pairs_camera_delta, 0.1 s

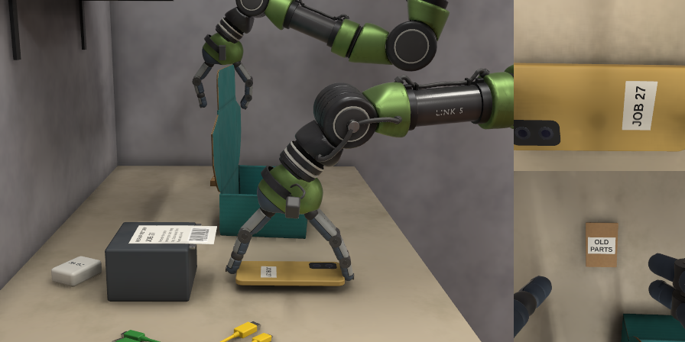R -76 -160 1422, -1 93 36, 100 0 2, 76, tips 0 -47 146, 12 46 146, -12 46 147. L 46 140 895, -1 97 23, -100 -3 9, 126, tips 0 81 141, 12 -84 141, -12 -82 142. Base. Camera 363, 0 -97 -23

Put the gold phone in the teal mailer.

R: position x=+0 y=+0 z=+0 grip=+1 thumb thumb_x=+0 thumb_y=+0 thumb_z=+0 index index_x=+0 index_y=+0 index_z=+1 middle middle_x=+0 middle_y=+0 middle_z=+0 | L: position x=+0 y=-34 z=-8 thumb thumb_x=+0 thumb_y=-23 thumb_z=+8 index index_x=+0 index_y=+18 index_z=+7 middle middle_x=+0 middle_y=+19 middle_z=+7
